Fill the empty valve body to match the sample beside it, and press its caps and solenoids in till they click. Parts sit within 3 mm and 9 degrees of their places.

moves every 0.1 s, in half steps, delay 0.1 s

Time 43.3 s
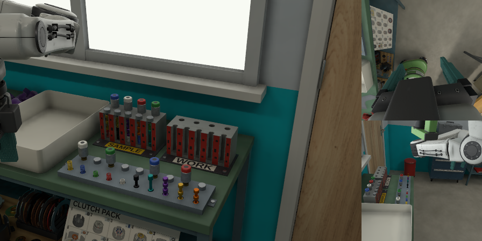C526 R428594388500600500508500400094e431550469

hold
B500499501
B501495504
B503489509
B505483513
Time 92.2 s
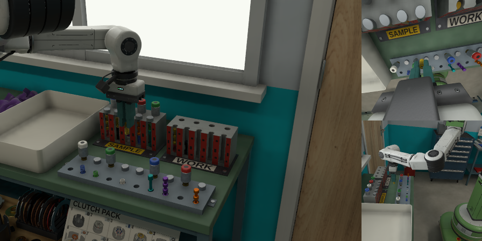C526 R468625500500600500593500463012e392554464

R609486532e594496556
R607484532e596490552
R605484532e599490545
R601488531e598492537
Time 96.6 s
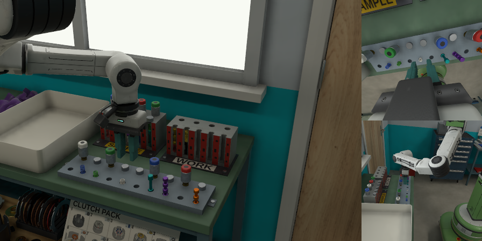C526 R467638475500600500593500463026e389561457

R486556486
R496536497
R500520500
R500508500
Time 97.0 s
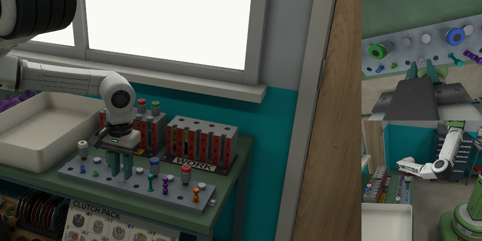C526 R465649472500600500593500463026e387566452

hold
R500500500
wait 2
R500504500
R500510500
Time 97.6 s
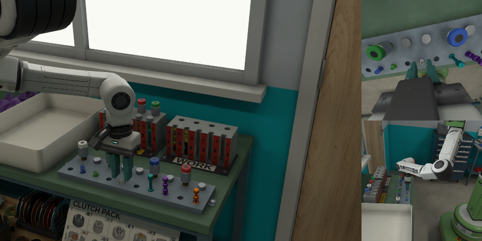C526 R464650472500600500593500463026e388567452

R500516500
R502518500
R500512500
hold
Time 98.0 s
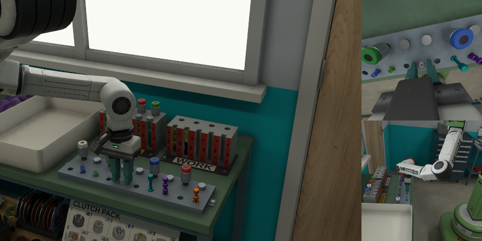C526 R465653472500600500593500463026e388568451

hold
R500498500500500500483
hold
hold
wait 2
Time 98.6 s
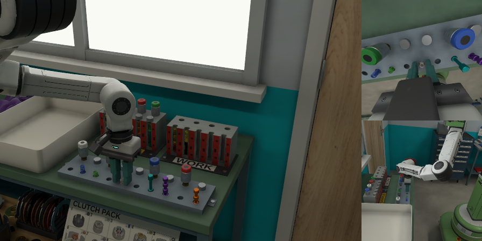C526 R464653472500600500593500463018e388569451

hold
R500496500
R500478500
R502456502
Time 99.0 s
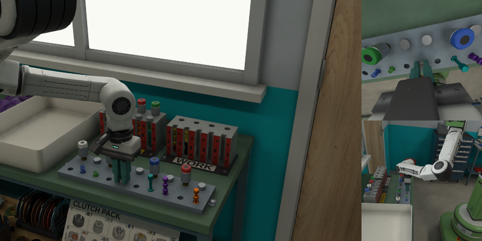C526 R465652472500600500593500463012e388568451

R511430509
R524414515e507462535
R542414529
R560428540
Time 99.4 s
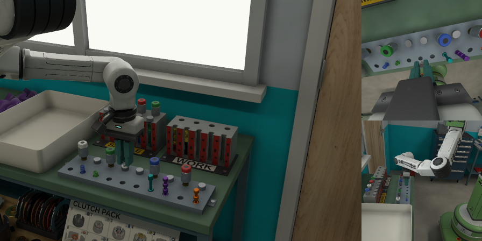C526 R468638474500600500593500463012e388563455

R575448550
R582462558
R585470561
R585472561e586482555
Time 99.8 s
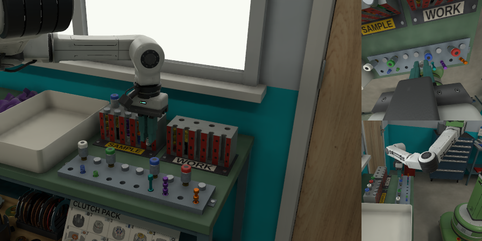C526 R486626487500600500593500463012e405559470

R587472559
R587472561
R587472559
R583476559
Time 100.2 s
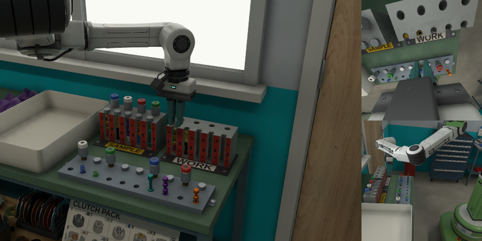C526 R502621498500600499593500463012e420556478

R574500553e582486521
R558526543
R534538526
R513536510
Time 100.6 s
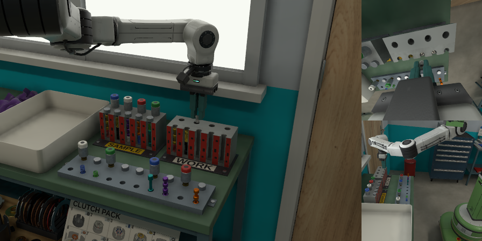C526 R516623508500600499593500463012e437554483

R501526504
R498516500
hold
hold
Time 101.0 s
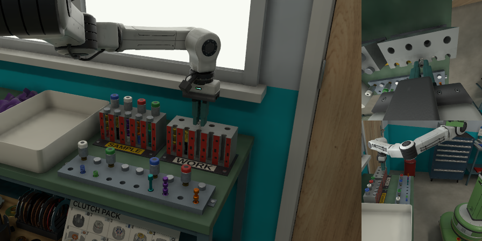C526 R517627509500600500593500463012e440557482

R500500500
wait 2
R498502500
R498506500
R498516500
R500520500
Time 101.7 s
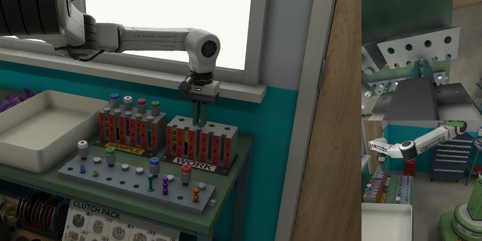C526 R517628509500600500593500463012e440557482

R500518498
R500510498
R500504500
hold
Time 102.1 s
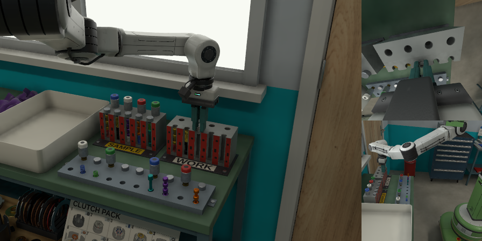C526 R517632509500600500593500463012e440559481

hold
hold
R500498500500500500506
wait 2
R500500498
hold
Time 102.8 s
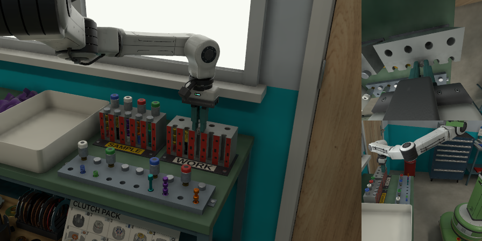C526 R517632509500600500593500463018e440559481

hold
R500488500
R499466496
R489456479500500500509e477478507
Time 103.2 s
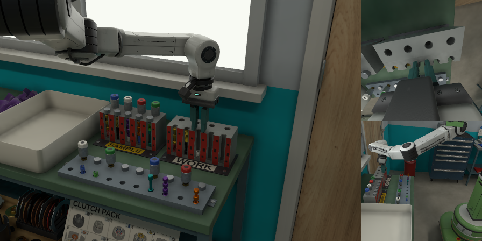C526 R517631509500600500593500463018e440559481

R475460449e458484502
R464480424e444502491
R459504409e441518482
R455524403e444528475
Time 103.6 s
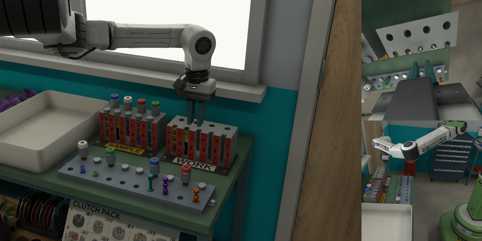C526 R512624500500600500593500463022e432556481

R455528403e446528473
R455528403e450528472
R455526403
R457526407
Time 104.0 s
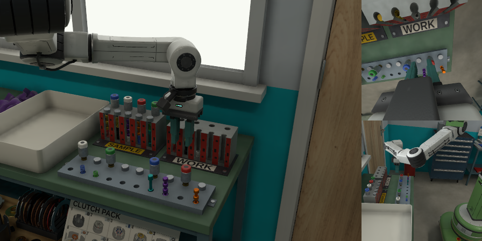C526 R502630477500600500593500463027e418564474

R460528413
R469530434
R483532462e488514485
R492528487
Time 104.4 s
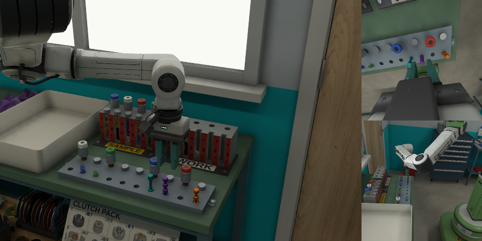C526 R495635462500600500593500463027e412568469

R497518496
R500508500
hold
hold
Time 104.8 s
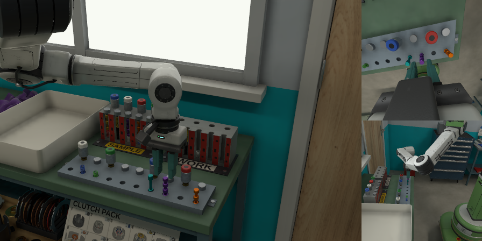C526 R494639460500600500593500463027e412569468

hold
R500508500
R500518500
R500522498
R500520498
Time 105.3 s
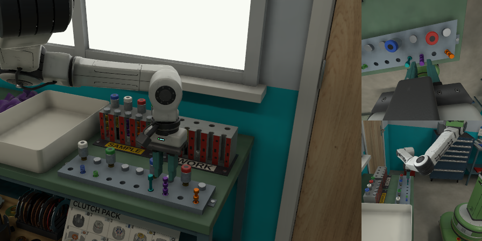C526 R494642460500600500593500463027e412571467

R500512500
hold
hold
R500498500500500500483
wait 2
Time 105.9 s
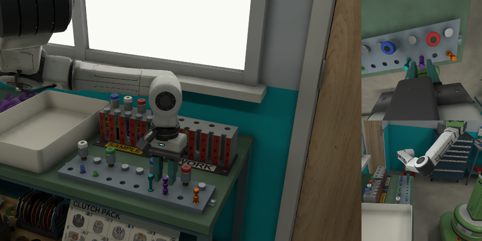C526 R494644460500600500593500463027e412571467

hold
hold
hold
R500496500
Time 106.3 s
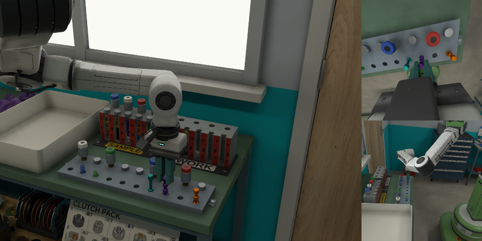C526 R494644460500600500593500463013e412571467

R500478500
R500456502
R505430507
R510412517e508460529
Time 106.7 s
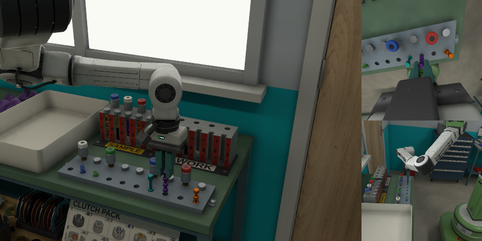C526 R494638461500600500593500463013e412570467

R519410538e519452536
R526420557
R536442576
R542462587
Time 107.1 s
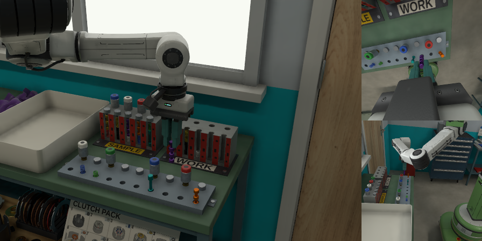C526 R498620470500600500593500463013e415561474

R545476595
R545484597e550472526
R545488597502500500500e552470525
R545490595e558474523
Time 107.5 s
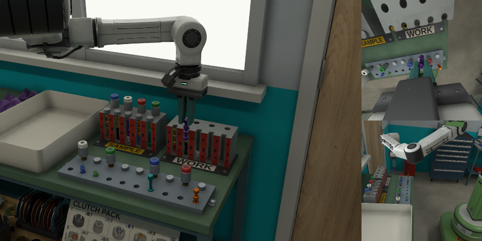C526 R508616490500600499593500463013e424555480

R542492589
R537496578
R523510551
R509522525
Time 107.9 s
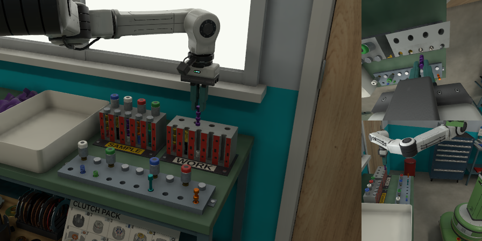C526 R516614507500600500593500463013e436551483

R503522508
R500514502
hold
hold
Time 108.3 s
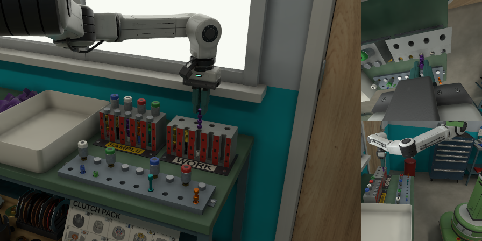C526 R517618509500600500593500462013e439553483

hold
R500504500
R500508500
R500516498
R500522498
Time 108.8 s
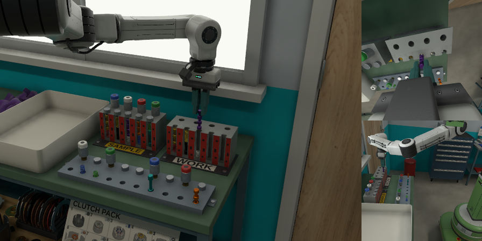C526 R517620509500600500593500463013e439554483

R500534500
R500542500e505514495
R500548500
R500542500
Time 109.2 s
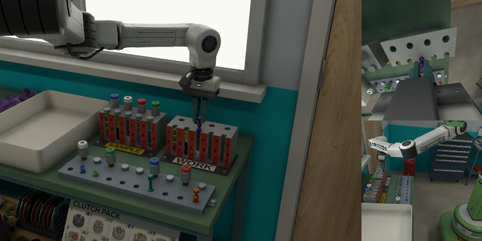C526 R517626509500600500593500463013e439556482

R498528498
hold
R500500500
hold
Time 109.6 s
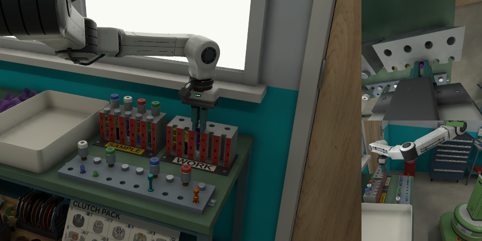C526 R517632509500600500593500462013e440559481

hold
hold
R500498500500500500506
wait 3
R500496500
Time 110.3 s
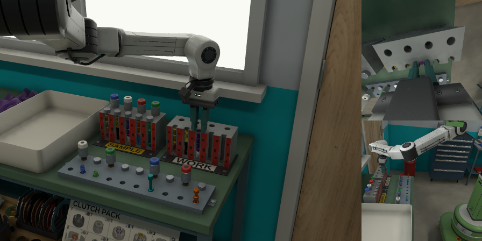C526 R517632509500600500593500463019e440559481

R498478498
R489458495500500500507
R462450487
R431458479e423482496
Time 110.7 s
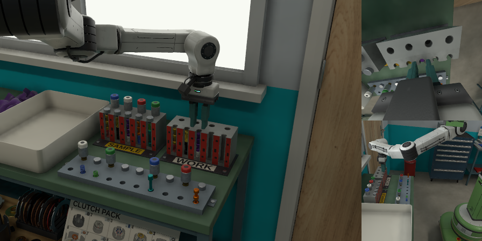C526 R516628508500600500593500463026e439557481

R407480472e405492485
R397502468e399504471
R393514466e398510461
R393516466e399508455
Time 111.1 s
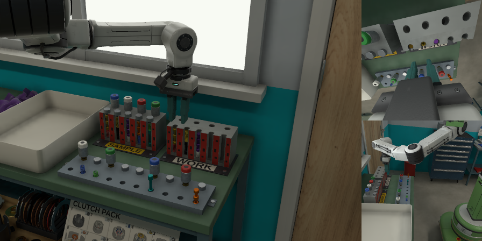C526 R496623502500600501593500463026e414556476

R394514466
R394514466
R395514468
R393514468e415494435
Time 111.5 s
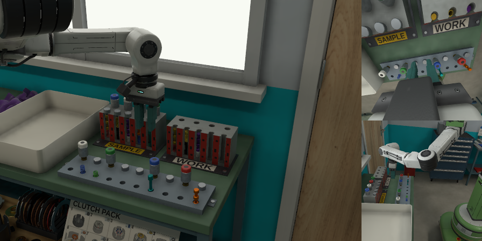C526 R476626496500600501593500462026e399557467

R393512468e416488431
R394514466e421488426
R397520468e429490423
R401530469e439492423
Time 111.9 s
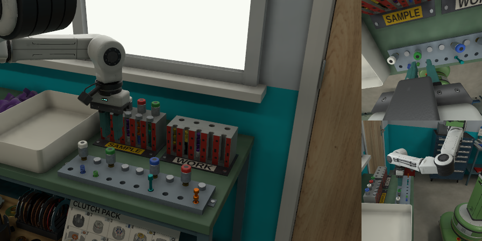C526 R454629489500600501593500463026e381556452

R420550474
R445566481
R470564490
R488548498
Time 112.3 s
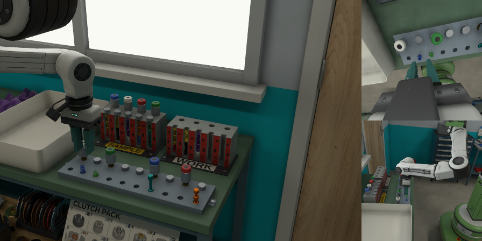C526 R437639484500600500593500463026e372557438

R498528500
R502514500
R500504500
hold
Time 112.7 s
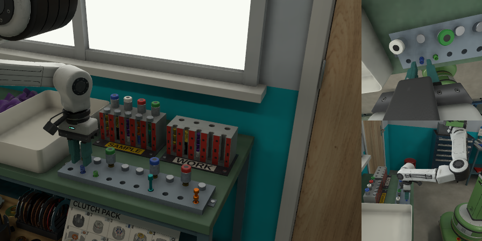C526 R435646484500600500593500462026e373561437

hold
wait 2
R500508500
R500518500
R500522500
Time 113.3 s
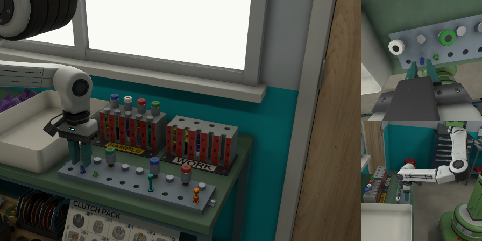C526 R435648484500600500593500462026e373561437

R500520500
R500514500
hold
hold
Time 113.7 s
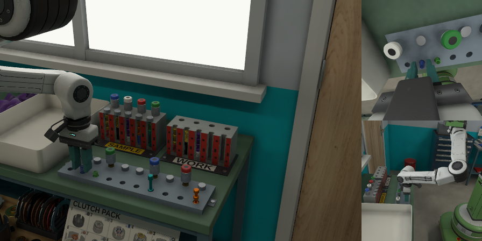C526 R435651484500600500593500463026e374563436

R500498500500500500483
hold
hold
hold
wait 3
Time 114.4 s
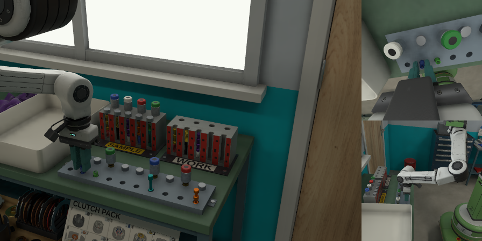C526 R435651484500600500593500462013e374563437

hold
R500496498
R500478498500500500507
R502454500
R510426503e490462515
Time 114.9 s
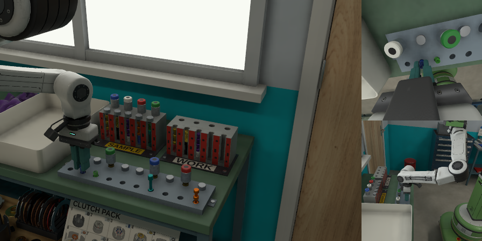C526 R435648484500600500593500462012e373561437

R525408507e494456527
R548410512e510464545
R571424517e530480560
R590448520e550494574
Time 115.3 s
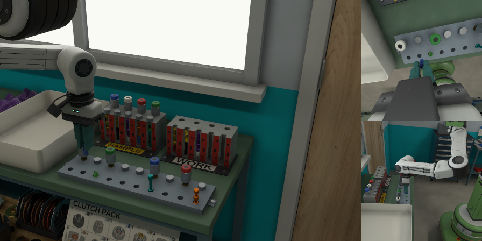C526 R440633485500600500593500463012e372555442

R602470525e567506580
R606484526e577512578
R608490526e585512573
R608494526e590512569
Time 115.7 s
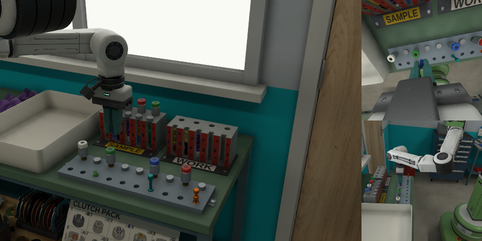C526 R461625490500600500593500462012e385555458

R608494526e591508562
R608492526e597506558
R608492526e598502551
R608494526e599500545
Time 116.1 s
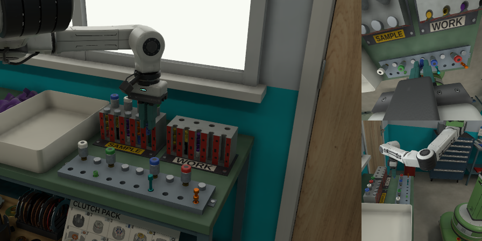C526 R486623496500600500593500463012e410557474

R606492526e602496539
R606492526e603494532
R606492526e604492526
R602496525e601492519
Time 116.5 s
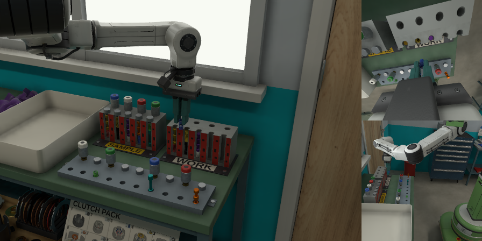C526 R506622501500600500593500463012e427556480

R590498522e592492512
R561510516e563498504
R529522508
R508522503
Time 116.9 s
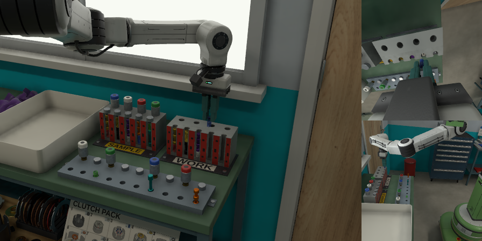C526 R525622505499600500593500462012e446554483

R500514500
R498506502
R498502502500498500500
hold
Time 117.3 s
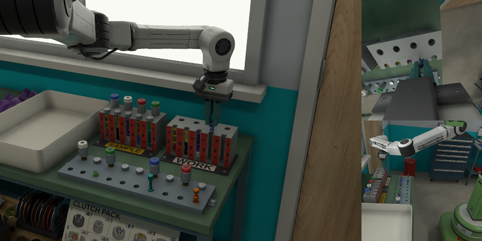C526 R526626506500600500593500462012e447556482

hold
R500502498
R500506498
R500514498
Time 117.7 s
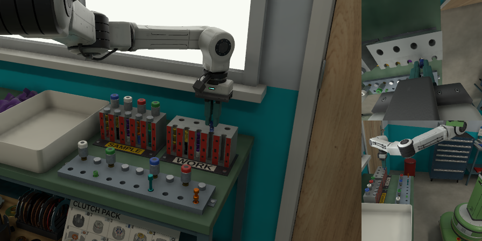C526 R526626506500600500593500463012e447556482

R500520498
R500524498
R500524498
R498516500
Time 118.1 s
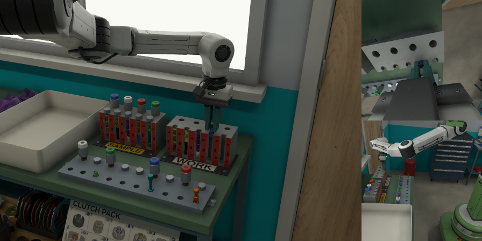C526 R526630505500600500593500463012e448558481

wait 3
R500498500500500500510
R500498500500500500506
hold
hold
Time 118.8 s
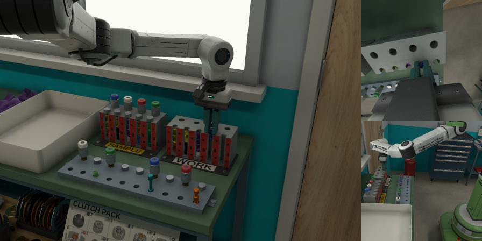C526 R525632506500600500593500463012e448559481

hold
hold
R500496498
R499478496
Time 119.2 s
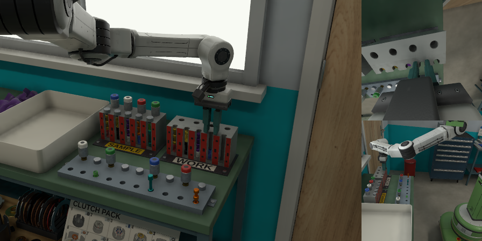C526 R525632506500600500593500463018e448559481

R498458488500500500509
R490456459e475484507
R484472425e464494503
R477496404
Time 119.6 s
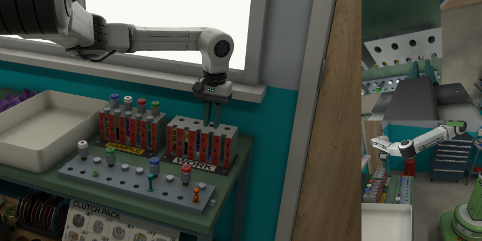C526 R525625502500600500593500463018e445557482

R476516396
R475528392
R475530392e477532481
R477528392e481528482
